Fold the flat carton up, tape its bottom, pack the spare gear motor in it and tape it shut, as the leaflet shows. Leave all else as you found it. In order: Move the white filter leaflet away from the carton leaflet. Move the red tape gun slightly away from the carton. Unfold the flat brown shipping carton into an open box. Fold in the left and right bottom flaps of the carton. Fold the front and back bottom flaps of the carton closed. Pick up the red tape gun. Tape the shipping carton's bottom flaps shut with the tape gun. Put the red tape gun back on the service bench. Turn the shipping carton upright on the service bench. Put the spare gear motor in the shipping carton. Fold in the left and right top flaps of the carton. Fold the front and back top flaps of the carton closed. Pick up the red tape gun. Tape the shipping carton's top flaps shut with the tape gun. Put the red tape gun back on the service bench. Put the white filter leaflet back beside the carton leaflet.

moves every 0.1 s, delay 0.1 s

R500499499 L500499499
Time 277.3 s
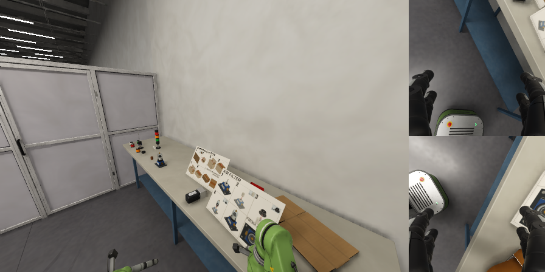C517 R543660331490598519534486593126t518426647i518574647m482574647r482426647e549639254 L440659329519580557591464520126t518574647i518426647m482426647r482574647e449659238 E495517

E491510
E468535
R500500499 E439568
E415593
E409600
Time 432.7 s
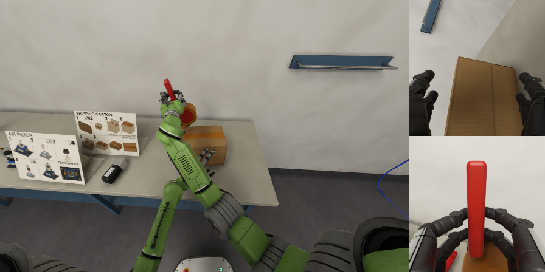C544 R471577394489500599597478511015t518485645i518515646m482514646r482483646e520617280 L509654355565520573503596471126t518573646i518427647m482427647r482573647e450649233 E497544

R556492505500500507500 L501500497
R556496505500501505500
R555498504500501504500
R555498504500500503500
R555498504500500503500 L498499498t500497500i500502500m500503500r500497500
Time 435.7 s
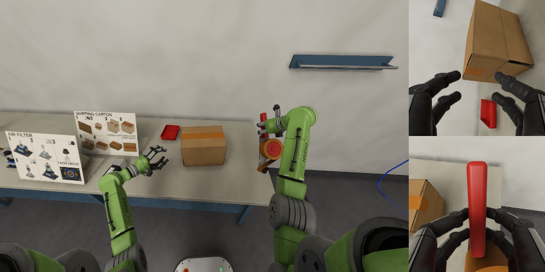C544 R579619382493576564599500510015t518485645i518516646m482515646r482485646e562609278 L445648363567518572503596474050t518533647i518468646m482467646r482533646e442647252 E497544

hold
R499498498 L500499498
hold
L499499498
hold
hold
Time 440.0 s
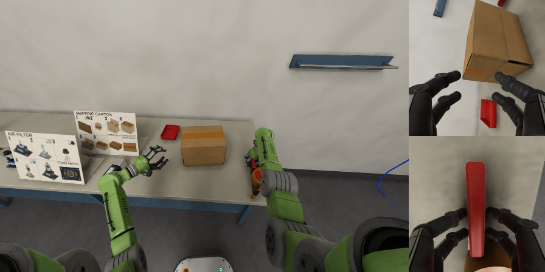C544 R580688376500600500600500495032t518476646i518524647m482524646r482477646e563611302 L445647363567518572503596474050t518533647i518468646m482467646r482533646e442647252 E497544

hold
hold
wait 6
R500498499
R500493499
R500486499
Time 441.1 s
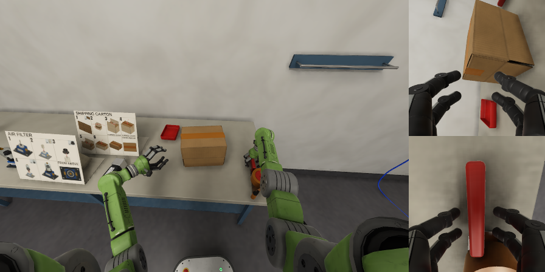C544 R580687376500600500600500495049t518467646i518533646m482533646r482467646e563611302 L445647363567518572503596474050t518533647i518468646m482467646r482533646e442647252 E497544

R499475498
R499465498
R500460498
R500461499
R500469499
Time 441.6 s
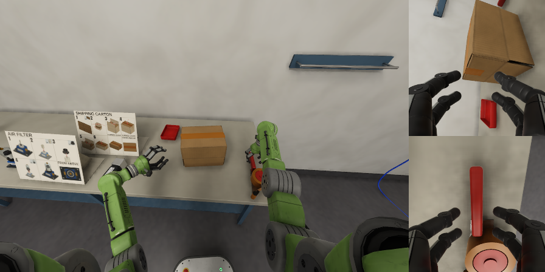C544 R579674376500600501600500495049t518467646i518533646m482533646r482467646e563606300 L445647363567518572503596474050t518533647i518468646m482467646r482533646e442647252 E497544

R500479499
R500490499
hold
hold
R499498498502498500500e499506498 L496495499e500499501
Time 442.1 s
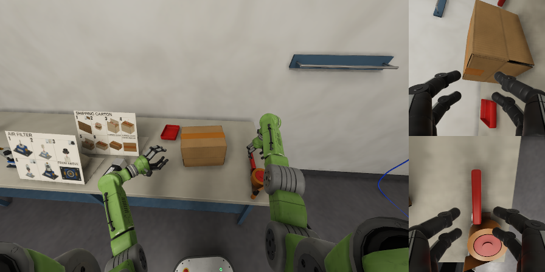C544 R579665376500600500600500495049t518467646i518533646m482533646r482467646e563602300 L445647363567518572503596474050t518533647i518468646m482467646r482533646e442647252 E497544

R498496498504495499500 L491490499501501500500e494497506
R496494497508491498500 L483483499500502500500e489495512
R494492496511488497500 L477477499500502500500e484493515
R492491495512486497500 L474472500500503500500e481491517
R492490495512485497500 L474473499500503500500e481490517
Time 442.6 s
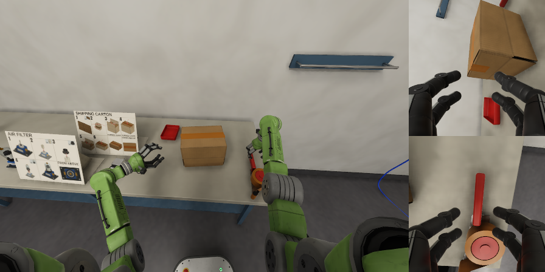C544 R578663376502599511600497506049t518467646i518533646m482533646r482467646e561607294 L439641363568518571502597474050t518533647i518468646m482467646r482533646e438645255 E497544

R493491496513485497500 L480479500e484492514
R494491496513486497500e497510486 L488487500500501500500e489496510
R494491496513486496500 L495493499
R494491496514485496500
R494492495514485497500
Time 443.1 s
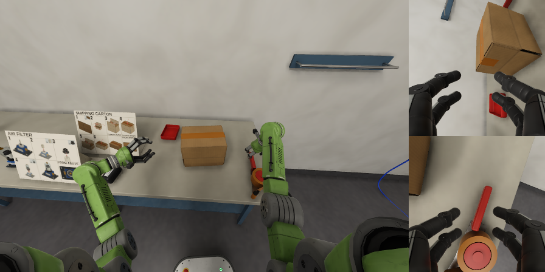C544 R574657375502593536593485532049t518467646i518533646m482533646r482467646e557617277 L431632363570517569502597474050t518533647i518468646m482467646r482533646e432642261 E497544

R494491495513485497500
R494492496513485497500
R494492497513485497500
R494492496513486497500
R494492496513486497500
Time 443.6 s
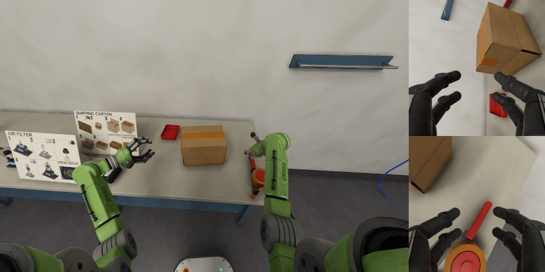C544 R571653374496584555582472550049t518467646i518533646m482533646r482467646e556622268 L431632363570517569502597474050t518533647i518468646m482467646r482533646e432642261 E497544

R495492496513485497500 L500499499
R495491497513485497500
R494491497513485497500
R494492497513485497500
R495492496513485497500
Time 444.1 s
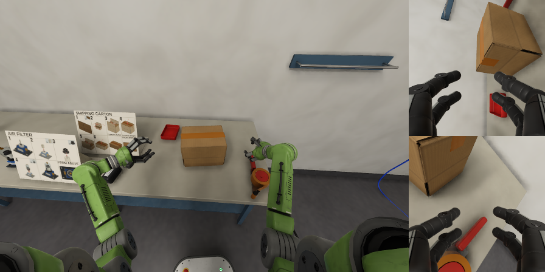C544 R567648373484570570565455561049t518467646i518533646m482533646r482467646e555627259 L430632364570517569502597474050t518533647i518468646m482467646r482533646e432642262 E497544

R495492496514485497500
R495491497514485497500
R494492497513485497500
R495491498513485497500
R495492498513485497500
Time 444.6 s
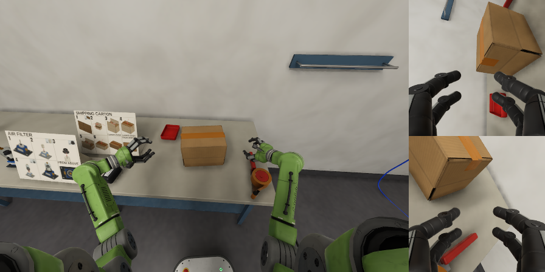C544 R564644372468554578545436562049t518467646i518533646m482533646r482467646e555631255 L430632364570517569502597474050t518533647i518468646m482467646r482533646e432642262 E497544

R495492497513485497500
R495491497513485497500
R494491497514485497500
R495492497514485497500
R495491498513485497500
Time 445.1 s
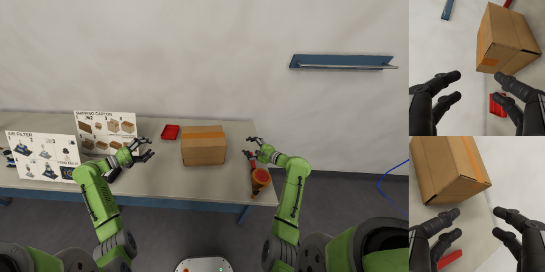C544 R561639371450538578525420555049t518467646i518533646m482533646r482467646e557633256 L430632364570517569502597474050t518533647i518468646m482467646r482533646e432642262 E497544

R495491498513485496500
R494492498513485497500
R494491498513485497500
R495491498513486497500
R495492498512487497500
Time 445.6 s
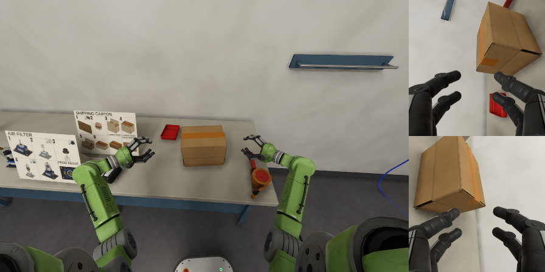C544 R557635371432524569507408539049t518467646i518533646m482533646r482467646e561634262 L430632364570517569502597474050t518533647i518468646m482467646r482533646e432642261 E497544

R496493498509489498500
R497495498506492498500
hold
R500499499
hold
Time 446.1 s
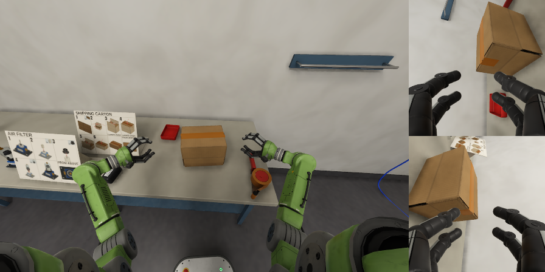C544 R555632370422517561498403526049t518467646i518533646m482533646r482467646e564633266 L430632363570517569502597474050t518533647i518468646m482467646r482533646e432642261 E497544

hold
hold
hold
R500500500 L501500500
hold
R500500499
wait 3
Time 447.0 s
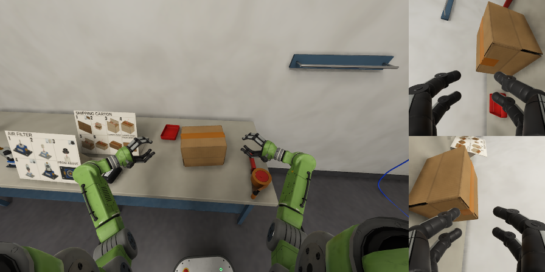C544 R555632370422518560498403526049t518467646i518533646m482533646r482467646e565633267 L431632364570517569502597474050t518533647i518468646m482467646r482533646e432642261 E497544

L500499499 B506499500
B518496500
B531492501
B541490501
B547489501
B549488500
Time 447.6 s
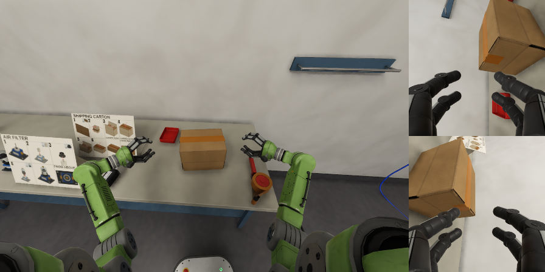C544 R555631371422517561498403525049t518467646i518533646m482533646r482467646e565633269 L431631365570517569502597475050t518533647i518468646m482467646r482533646e432642264 E497544

B546488500
B539490500
B529493501
B516497500
hold
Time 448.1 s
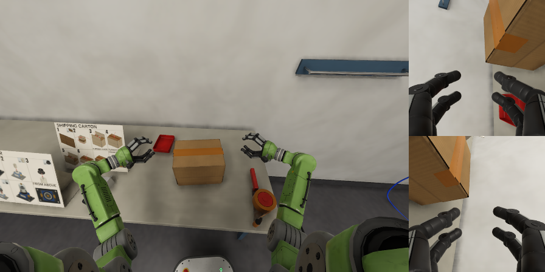C545 R555632369422518560498404526049t518467646i518533646m482533646r482467646e564633264 L431632362570518569501596474050t518533647i518468646m482467646r482533646e431642259 E497544

hold
hold
hold
hold
hold
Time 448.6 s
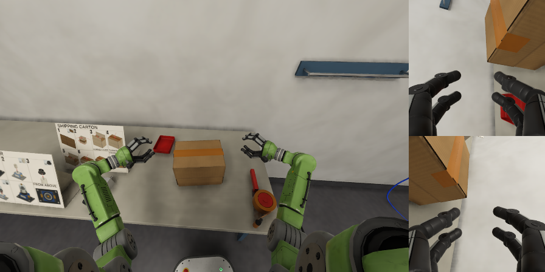C544 R555631370422517561498403525049t518467646i518533646m482533646r482467646e565633268 L431632364570517569502597474050t518533647i518468646m482467646r482533646e432642263 E497544

hold
hold
hold
hold
hold
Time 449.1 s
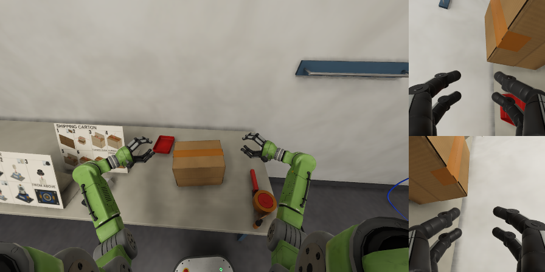C544 R555632370422518560498403526049t518467646i518533646m482533646r482467646e564633267 L431632364570517569502597474050t518533647i518468646m482467646r482533646e432642261 E497544

hold
hold
hold
hold
hold
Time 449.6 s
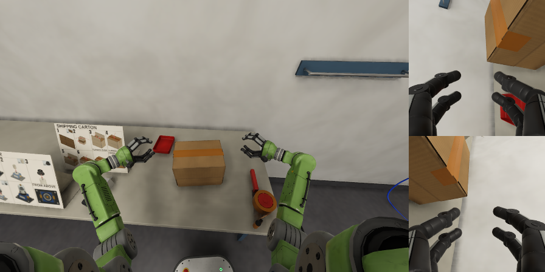C544 R555632370422518560498403526049t518467646i518533646m482533646r482467646e564633267 L431632364570517569502597474050t518533647i518468646m482467646r482533646e432642261 E497544

R500503499e500504501 L500504498e500504501
R500512499e500512501 L500512499e500512501
R500521499e500520501 L500520500e500520501
R500525499e500523500 L500524500e500523501
R500525499e500523500 L500525499e500523500
